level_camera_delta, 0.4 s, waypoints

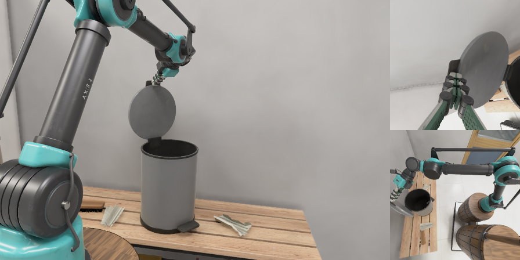R -163 167 1388, -47 58 67, 33 82 -47, 0. Camera 782, 1 26 97, 100 -5 0

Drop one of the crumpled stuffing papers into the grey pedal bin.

R585548442504484478540
